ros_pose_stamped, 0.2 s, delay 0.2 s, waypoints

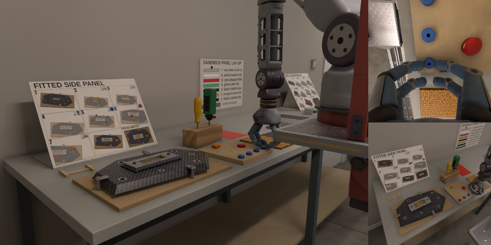R 515 -135 20, 1 0 -100, 100 5 1, 17, tips 19 -17 131, 18 16 131, -18 14 130, -18 -14 130. Camera -37 820 311, 71 -68 -18, -69 -72 0
pose: {position: {x: 0.5155, y: -0.1354, z: 0.0204}, orientation: {x: 0.687, y: 0.726, z: 0.003, w: 0.004}}
gripper: {position: 0.0168}
thumb: {thumb_x: 0.0185, thumb_y: -0.0166, thumb_z: 0.1310}
index: {index_x: 0.0184, index_y: 0.0162, index_z: 0.1311}
middle: {middle_x: -0.0184, middle_y: 0.0138, middle_z: 0.1303}
ring: {ring_x: -0.0184, ring_y: -0.0140, ring_z: 0.1302}

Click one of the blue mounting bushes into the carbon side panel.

pose: {position: {x: 0.5153, y: -0.1354, z: 0.0301}, orientation: {x: 0.687, y: 0.726, z: 0.003, w: 0.004}}
gripper: {position: 0.0014}
thumb: {thumb_x: 0.0185, thumb_y: -0.0121, thumb_z: 0.1283}
index: {index_x: 0.0184, index_y: 0.0093, index_z: 0.1273}
middle: {middle_x: -0.0184, middle_y: 0.0083, middle_z: 0.1276}
ring: {ring_x: -0.0184, ring_y: -0.0096, ring_z: 0.1275}
